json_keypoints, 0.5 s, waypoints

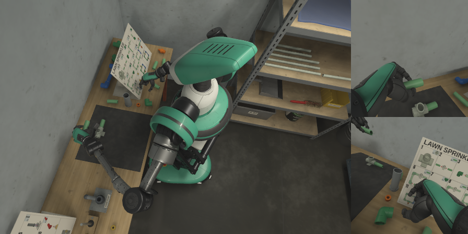R 386 -89 97, 2 38 -93, 92 36 17, 24, tips 15 20 124, 15 74 126, 7 44 74, -10 40 66, -22 39 59. L 473 344 197, 37 -53 -76, -91 -38 -18, 9, tips 16 -30 124, 15 -65 125, 7 -45 63, -10 -43 56, -22 -41 51. Base. Camera -114 503 1305, 17 -39 -90, -85 -52 7
{"right": {"points": [384.2, -134.0, 208.6, 366.2, -96.6, 93.8, 406.8, -80.7, 101.1], "thumb": [15.0, 19.8, 124.1], "index": [15.3, 74.0, 125.7], "middle": [6.6, 44.0, 73.8], "ring": [-9.9, 39.9, 65.9], "little": [-21.6, 39.2, 59.3]}, "left": {"points": [428.5, 407.7, 288.4, 459.8, 338.5, 194.4, 486.5, 349.8, 199.5], "thumb": [16.0, -30.4, 124.0], "index": [15.5, -65.1, 124.9], "middle": [6.6, -44.8, 62.9], "ring": [-10.0, -43.2, 56.0], "little": [-22.0, -41.5, 51.1]}, "base": [0.0, 0.0, 0.000]}

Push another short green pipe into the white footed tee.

{"right": {"points": [384.5, -134.2, 208.5, 366.5, -96.8, 93.7, 407.2, -81.0, 101.0], "thumb": [15.1, 19.6, 124.1], "middle": [6.6, 44.0, 73.9], "ring": [-10.0, 40.6, 65.0], "little": [-21.4, 39.3, 59.2]}, "left": {"points": [399.7, 455.6, 217.6, 432.8, 386.9, 124.4, 451.1, 394.0, 127.9], "thumb": [17.6, -37.9, 122.0], "index": [16.4, -57.6, 122.9], "middle": [6.5, -44.8, 63.5], "ring": [-10.2, -42.7, 56.4], "little": [-21.5, -41.5, 51.4]}}
